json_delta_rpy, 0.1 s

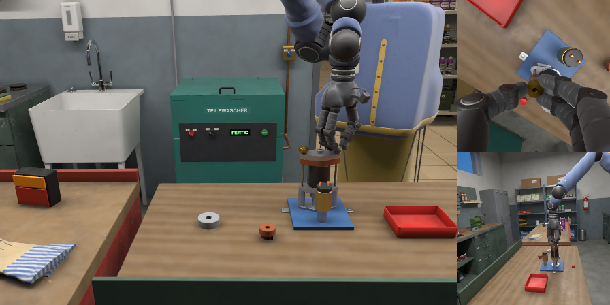R 640 85 205, 0 1 -100, 91 -42 0, 13, tips 0 -20 176, 15 16 178, -15 15 177. Base. Camera 1693 437 578, -78 -53 -34, -56 83 -2

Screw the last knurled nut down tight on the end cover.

{"arm": {"position": {"x": 0.6, "y": -0.5, "z": -0.5}, "rotation": {"roll": 0.0, "pitch": 0.1, "yaw": -10.8}, "grip": 0.00, "thumb": {"thumb_x": 0.0, "thumb_y": 1.9, "thumb_z": -1.2}, "index": {"index_x": 0.0, "index_y": -1.5, "index_z": -1.1}, "middle": {"middle_x": 0.0, "middle_y": -1.1, "middle_z": -0.6}}}
